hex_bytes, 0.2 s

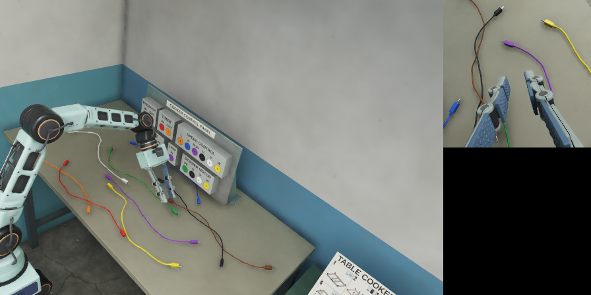R -11 946 997, 48 76 -44, -67 -1 -74, 26. Base. Camera 1072, 12 57 81, 98 -20 0

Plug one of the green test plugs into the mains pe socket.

77D6D4801725893901CF0800800800
